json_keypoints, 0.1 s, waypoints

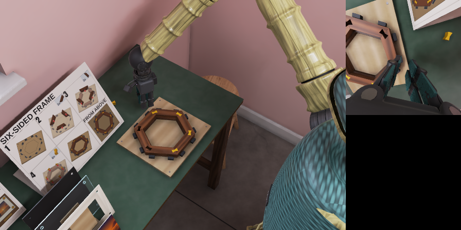R 720 -336 88, -2 3 -100, 69 -72 -4, 22. Base. Camera 291 537 1314, 20 -56 -81, -94 -34 0
{"arm": {"points": [723.0, -339.2, 207.5, 705.6, -320.8, 88.4, 734.5, -351.2, 86.8]}, "base": [0.0, 0.0, 0.000]}

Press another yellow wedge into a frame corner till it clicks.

{"arm": {"points": [802.4, -354.3, 207.2, 779.0, -327.8, 90.6, 807.4, -358.4, 85.5]}, "base": [0.1, 0.0, 0.000]}
